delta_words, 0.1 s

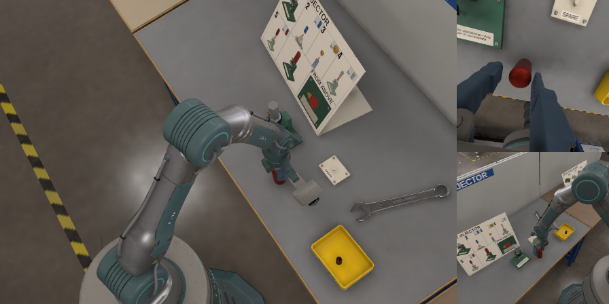R -94 1597 643, 0 100 0, 47 0 -88, 54. Base. Camera 1680, -14 90 41, 99 16 0

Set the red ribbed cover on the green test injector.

R down 28 tipaway 0 B500500500
